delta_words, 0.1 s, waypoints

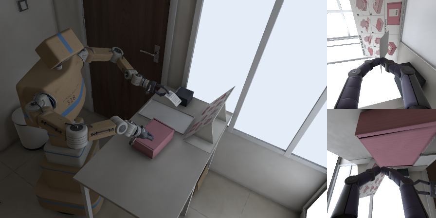R 40 1149 1047, 54 70 47, -65 0 76, 0, tips 0 -9 145, 0 5 146. L 140 1135 1435, 93 18 -32, -16 98 9, 0, tips 0 3 144, 0 -7 145. Base. Camera 1297, 7 66 74, 100 -10 0

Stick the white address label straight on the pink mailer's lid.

R away 1 tipaway 0 open 1t500502499i500496499 L left 26 down 1 near 70 tipaway 2 cw 1 tipleft 3 open 1t500472479i500540468 B500500500
